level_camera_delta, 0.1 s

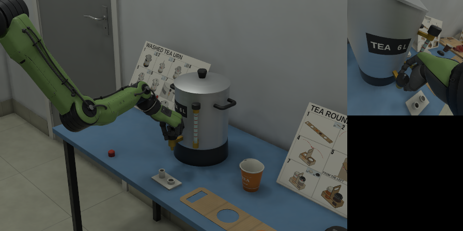R -11 893 1649, 4 97 25, 99 0 -16, 12, tips 0 28 124, 29 65 125, 6 45 69, -10 42 62. Base. Camera 1026, 0 44 90, 100 1 0

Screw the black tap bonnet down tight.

R499500500500500500489t515508498i492490497m500500499r500500500 B500500500
